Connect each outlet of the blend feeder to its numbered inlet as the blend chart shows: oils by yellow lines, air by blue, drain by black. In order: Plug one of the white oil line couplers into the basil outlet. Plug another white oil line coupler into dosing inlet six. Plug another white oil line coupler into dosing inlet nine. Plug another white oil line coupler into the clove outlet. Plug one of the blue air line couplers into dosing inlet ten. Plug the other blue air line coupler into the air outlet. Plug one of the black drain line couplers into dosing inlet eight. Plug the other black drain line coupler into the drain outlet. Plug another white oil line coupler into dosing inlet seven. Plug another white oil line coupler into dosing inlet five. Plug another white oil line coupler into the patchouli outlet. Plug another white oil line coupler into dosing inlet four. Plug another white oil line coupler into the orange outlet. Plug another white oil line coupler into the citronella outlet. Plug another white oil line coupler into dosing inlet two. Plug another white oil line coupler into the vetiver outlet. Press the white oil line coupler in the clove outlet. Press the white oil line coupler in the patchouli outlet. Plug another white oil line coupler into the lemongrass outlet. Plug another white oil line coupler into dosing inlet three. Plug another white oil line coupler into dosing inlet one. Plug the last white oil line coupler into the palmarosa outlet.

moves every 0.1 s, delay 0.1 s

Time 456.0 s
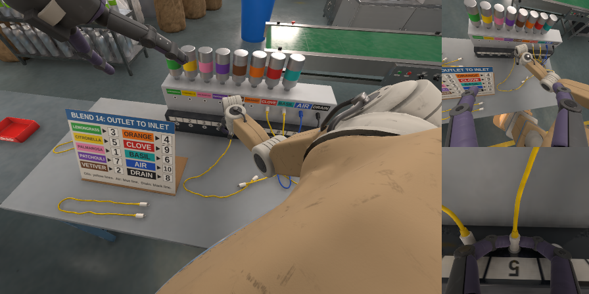C553 R512666398506596527402501519009t500486628i500511629e534601320 L465539324533581548594475478126t500575646i500426647e428488232 E455552

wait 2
Rt500514491i500478485
Rt500506497i500490496
Rt500499500i500500501
Rt500497500i500502500
Rt500496500i500504500
Rt500493501i500508500
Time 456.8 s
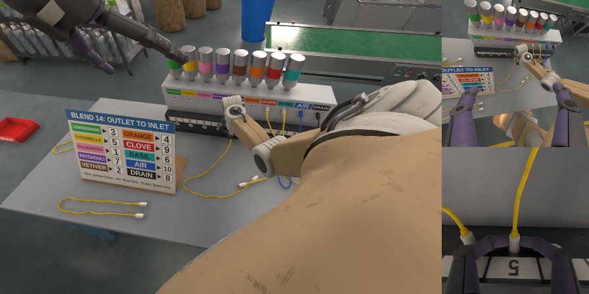C553 R512665398506596527402500519013t500484629i500513630e534601320 L465539324533581548594475478126t500575646i500426647e428488232 E455552

Rt500494501i500509501
Rt500498501i500506501
Ri500502501
hold
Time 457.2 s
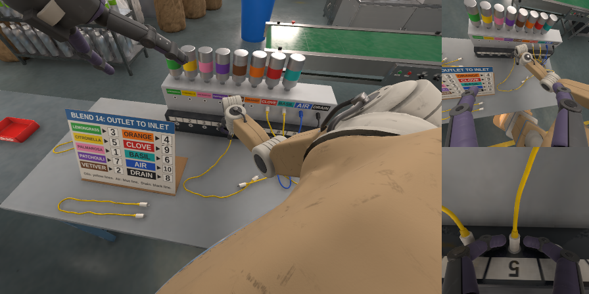C553 R512666398506596527402501519027t500477630i500521630e534601320 L465539324533582548594475478126t500575646i500426647e428488232 E455552

R500497497
R499489489
R497479479
R495475471501500500500
